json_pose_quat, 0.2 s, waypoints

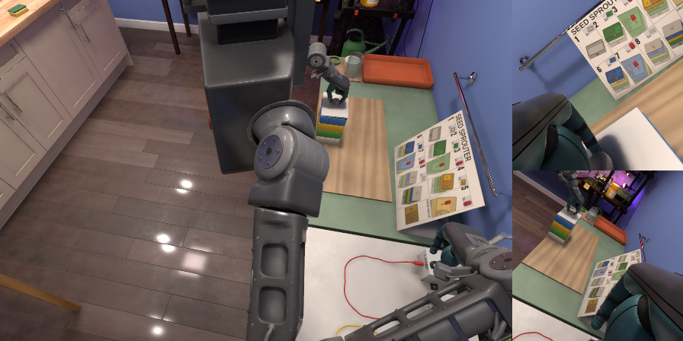R 320 -399 1196, 0 0 -100, 48 88 0, 6, tips 15 32 125, 16 62 126, 6 43 74, -10 40 66. L 414 343 966, 5 2 -100, -94 35 -4, 11, tips 15 -28 124, 15 -64 125, 6 -44 63, -10 -42 56. Base. Camera -62 -536 1775, 8 58 -81, 99 -16 -2
{"right": {"position": [0.320, -0.399, 1.196], "rotation": [0.000, 0.246, 0.969, 0.002], "gripper": 0.006, "thumb": [0.015, 0.032, 0.125], "index": [0.016, 0.062, 0.126], "middle": [0.006, 0.043, 0.074], "ring": [-0.010, 0.040, 0.066]}, "left": {"position": [0.414, 0.343, 0.966], "rotation": [0.026, -0.570, 0.821, -0.006], "gripper": 0.011, "thumb": [0.015, -0.028, 0.124], "index": [0.015, -0.064, 0.125], "middle": [0.006, -0.044, 0.063], "ring": [-0.010, -0.042, 0.056]}, "base": [0.000, 0.000, 0.000]}

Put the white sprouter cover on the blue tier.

{"right": {"thumb": [0.015, 0.031, 0.125], "middle": [0.006, 0.043, 0.073], "ring": [-0.010, 0.041, 0.066]}, "left": {"position": [0.413, 0.343, 0.961], "rotation": [0.005, -0.571, 0.821, -0.001], "gripper": 0.000, "thumb": [0.016, -0.046, 0.118], "index": [0.018, -0.046, 0.119], "middle": [0.006, -0.045, 0.063], "ring": [-0.010, -0.041, 0.056]}, "base": [0.000, 0.000, -0.001]}
